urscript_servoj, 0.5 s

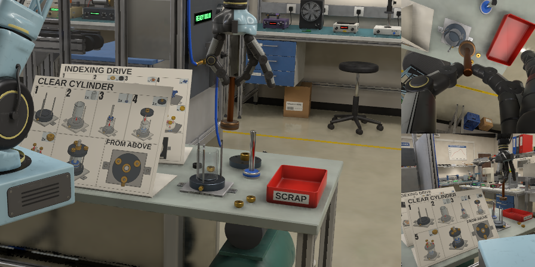R joints -12 25 -23 93 11 64 37, 731 -50 305, 0 0 -100, 64 -76 0, 10, tips 0 -19 175, 30 96 176, 0 15 177, -30 97 176. Torso joints 474. Camera -582 -1121 602, 72 65 -26, 67 -74 2
servoj([-0.2180, 0.4431, -0.3958, 1.6233, 0.1874, 1.1125, 0.6437])
rq_move(238)
set_thumb([0.000, -0.019, 0.175])
set_index([0.030, 0.096, 0.176])
set_middle([0.000, 0.015, 0.177])
set_ring([-0.030, 0.097, 0.176])
set_torso([0.474])

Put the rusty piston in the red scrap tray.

servoj([-0.0626, 0.6405, -0.4038, 1.4541, 0.2694, 1.0993, 0.4796])
rq_move(255)
set_thumb([0.000, -0.006, 0.170])
set_index([0.030, 0.094, 0.177])
set_middle([0.000, -0.004, 0.169])
set_ring([-0.030, 0.094, 0.176])
set_torso([0.476])
